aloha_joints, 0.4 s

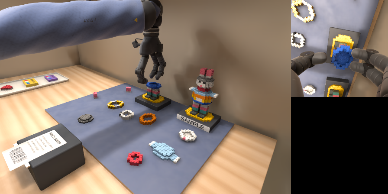R joints 33 -2 4 68 -25 -101 15, 927 -204 115, 1 -1 -100, 99 12 1, 48, tips 0 -37 161, 15 33 159, -15 33 160. Torso joints 926. Base. Camera 416 -639 356, 67 60 -43, 68 -74 2
[0.582, -0.039, 0.075, 1.181, -0.440, -1.763, 0.268, 0.31, 0.000, -0.037, 0.161, 0.015, 0.033, 0.159, -0.015, 0.033, 0.160, 0.926, 0.000, 0.000, 0.000]

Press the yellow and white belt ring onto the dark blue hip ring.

[0.504, -0.111, 0.134, 1.285, -0.730, -1.833, 0.050, 0.32, 0.000, -0.036, 0.159, 0.015, 0.035, 0.161, -0.015, 0.035, 0.161, 0.927, 0.000, 0.000, 0.000]
